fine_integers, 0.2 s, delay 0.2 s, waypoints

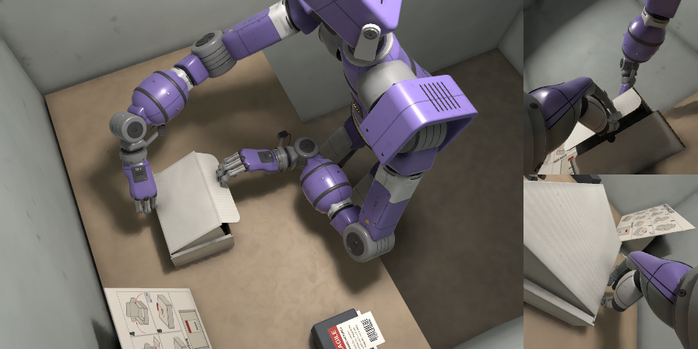R 613 -56 878, 17 -1 -98, 7 100 0, 24, tips 15 27 125, 21 66 125, 4 66 125, -13 67 122. L 403 -23 918, 86 -8 -50, -50 4 -87, 14, tips 15 -32 124, 21 -61 125, 4 -61 125, -12 -61 121. Base. Camera 548 552 2092, -18 -41 -90, -91 41 0
61341,-5553,87778,981,29638,-78,2440,1535,2673,12453,2070,6634,12514,410,6590,12508,-1274,6671,12183,40334,-2349,91764,-15255,16635,-9616,1405,1483,-3207,12440,2116,-6091,12504,361,-6131,12540,-1237,-6143,12145,0,0,0

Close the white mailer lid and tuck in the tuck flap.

61261,-5526,87677,754,29677,15,2398,1605,2669,12456,2081,6607,12574,420,6533,12535,-1273,6675,12180,41864,-2327,91923,-14422,15774,-10398,994,1584,-3600,12351,2113,-6096,12502,332,-6189,12607,-1283,-6144,12171,59,1,0
